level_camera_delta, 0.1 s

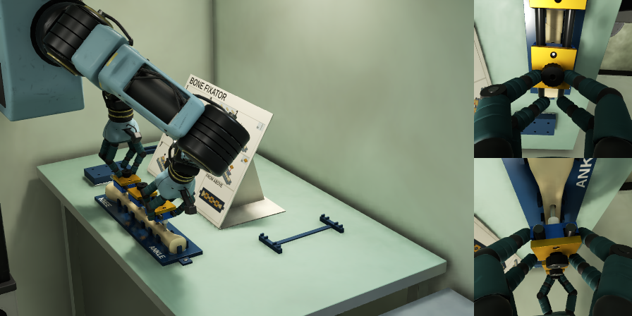R -171 706 1467, -36 80 47, -85 -7 -52, 49, tips 18 -31 131, 19 34 131, -19 29 131, -19 -29 131. L -287 684 1643, -4 100 6, -83 0 -56, 21, tips 19 18 131, 19 -19 131, -19 -11 129, -19 13 129. Base. Camera 795, 0 37 93, 100 0 0

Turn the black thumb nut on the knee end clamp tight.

R500501500500500500485t500501500i499495500m500501500r500500499 L511500504500573500484t500493498i500511496m500503499r500497499 B500500500
